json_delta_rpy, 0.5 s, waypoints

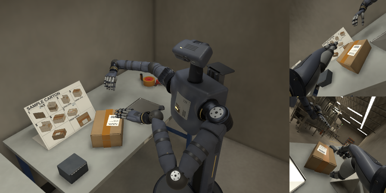R 313 -584 206, 32 48 -82, 46 68 57, 67, tips 15 6 125, 21 89 126, 4 88 126, -13 86 122, -28 90 108. L 366 -130 225, 20 -37 -91, -44 79 -42, 29, tips 55 -104 74, 27 -144 97, 5 -153 102, -17 -144 99, -40 -123 85. Base. Camera 755 869 1088, -36 -76 -54, -90 45 -2

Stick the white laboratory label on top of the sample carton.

{"right": {"position": {"x": 0.7, "y": -0.1, "z": -1.9}, "rotation": {"roll": 0.1, "pitch": 0.1, "yaw": 0.1}, "grip": 1.00, "thumb": {"thumb_x": 0.0, "thumb_y": -18.0, "thumb_z": -2.0}, "index": {"index_x": 0.0, "index_y": 17.2, "index_z": -1.4}, "middle": {"middle_x": 0.0, "middle_y": 18.0, "middle_z": 0.0}, "ring": {"ring_x": 0.5, "ring_y": 20.9, "ring_z": -1.2}, "little": {"little_x": 0.4, "little_y": 13.8, "little_z": -5.9}}, "left": {"position": {"x": 0.9, "y": -2.7, "z": 0.0}, "rotation": {"roll": 0.2, "pitch": 0.1, "yaw": 0.0}, "grip": 0.29, "thumb": {"thumb_x": 0.1, "thumb_y": -0.3, "thumb_z": 0.1}, "index": {"index_x": -0.1, "index_y": 0.6, "index_z": 0.6}, "middle": {"middle_x": 0.1, "middle_y": 0.4, "middle_z": 0.3}, "ring": {"ring_x": 0.2, "ring_y": -1.7, "ring_z": -1.5}}, "base": {"forward": -0.2, "left": 0.0, "turn_left": -0.1}}
